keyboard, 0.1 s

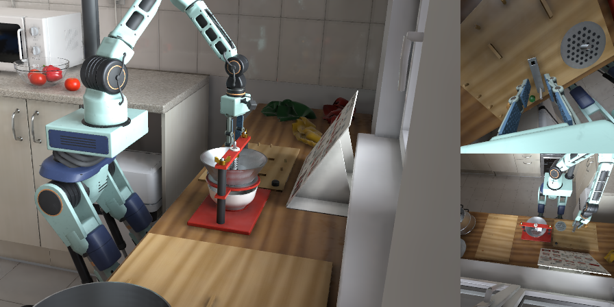R 34 606 1726, 1 100 0, -57 0 -82, 38. Base. Camera 663, 1 34 94, 100 -3 0

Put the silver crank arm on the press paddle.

> f5
